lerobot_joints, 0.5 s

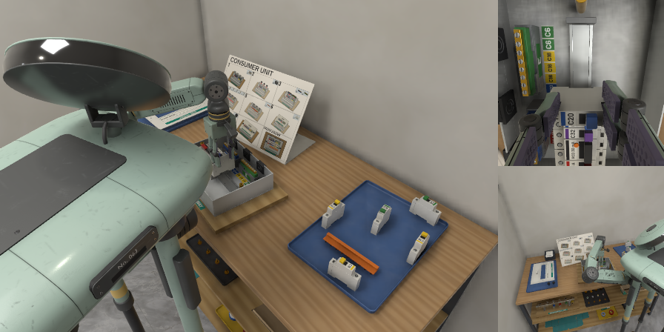R joints -79 107 62 127 59 101 61, 547 54 131, 0 0 -100, -90 44 0, 44. Torso joints 571. Base. Camera -183 -508 829, 65 42 -63, 51 -86 -4
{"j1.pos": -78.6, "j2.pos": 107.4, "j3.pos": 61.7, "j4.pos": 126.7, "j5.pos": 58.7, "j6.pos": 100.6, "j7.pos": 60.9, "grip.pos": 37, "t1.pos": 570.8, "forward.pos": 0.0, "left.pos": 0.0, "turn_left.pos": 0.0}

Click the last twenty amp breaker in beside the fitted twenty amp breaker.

{"j1.pos": -78.8, "j2.pos": 106.3, "j3.pos": 63.1, "j4.pos": 127.6, "j5.pos": 60.4, "j6.pos": 99.9, "j7.pos": 61.0, "grip.pos": 29, "t1.pos": 570.7, "forward.pos": 0.1, "left.pos": 0.1, "turn_left.pos": 0.0}
